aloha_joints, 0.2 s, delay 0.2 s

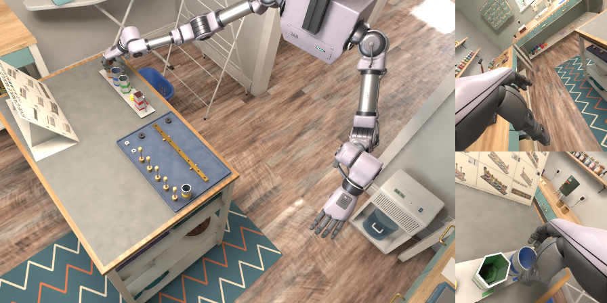R joints 30 43 41 17 -48 32, 481 -760 105, -1 -1 -100, 58 -82 0, 63, tips 15 8 124, 24 85 125, 5 86 125, -11 40 64, -27 38 58. L joints 32 28 98 28 -92 4, 592 425 293, 0 0 -100, -100 0 0, 96, tips 15 12 123, 26 -105 124, 5 -106 125, -16 -106 122, -40 -102 103. Torso joints 784. Base. Camera 1203 394 1292, -49 -30 -82, -62 78 9
[0.555, 0.483, 1.704, 0.481, -1.598, 0.062, 1.00, 0.015, 0.012, 0.123, 0.026, -0.105, 0.124, 0.005, -0.106, 0.125, -0.016, -0.106, 0.122, -0.040, -0.102, 0.103, 0.523, 0.748, 0.708, 0.298, -0.841, 0.553, 0.65, 0.015, 0.008, 0.124, 0.024, 0.085, 0.125, 0.005, 0.086, 0.125, -0.011, 0.040, 0.064, -0.027, 0.038, 0.058, 0.784, 0.000, 0.000, 0.000]

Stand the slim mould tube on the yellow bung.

[0.555, 0.484, 1.704, 0.482, -1.598, 0.062, 1.00, 0.015, 0.012, 0.123, 0.026, -0.105, 0.124, 0.005, -0.106, 0.125, -0.016, -0.106, 0.122, -0.040, -0.102, 0.103, 0.329, 0.839, 1.129, 0.424, -1.040, 0.586, 0.54, 0.015, 0.015, 0.124, 0.024, 0.080, 0.125, 0.005, 0.080, 0.125, -0.011, 0.040, 0.066, -0.027, 0.038, 0.059, 0.784, 0.000, 0.000, 0.000]
